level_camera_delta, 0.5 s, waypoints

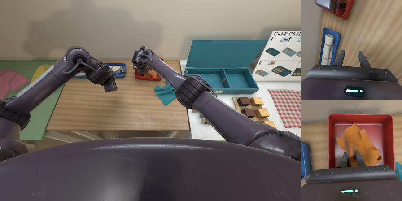R -40 626 570, 9 89 44, 100 -8 -6, 25. L -199 530 387, 0 90 44, 26 42 -87, 44. Base. Head 0 62. Camera 656, 0 88 47, 100 0 0

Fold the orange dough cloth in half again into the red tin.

R499477491500500501505 L500500500 B500500500 E500500
